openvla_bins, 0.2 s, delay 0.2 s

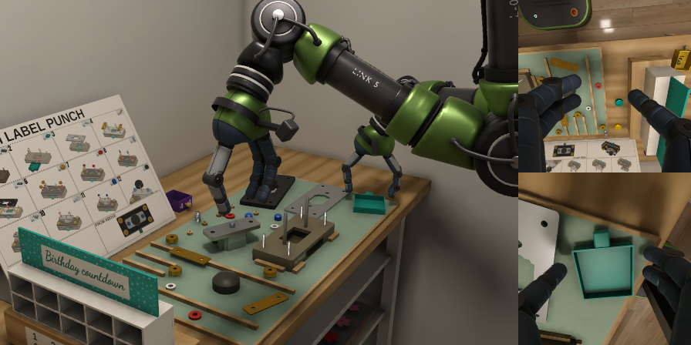R 261 37 1496, -1 93 37, 99 7 -14, 81, tips 0 -50 146, 12 48 147, -12 48 147. L -25 34 895, -2 93 37, -66 27 -70, 49, tips 0 34 145, 12 -33 147, -12 -33 147. Base. Camera 630, 2 -93 -37

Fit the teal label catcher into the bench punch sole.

128 130 129 128 128 128 165 128 128 128 128 128 128 128 128 128 128 128 128 128 128 128 101 128 128 128 128 128 128 128 128 128 128 128 128
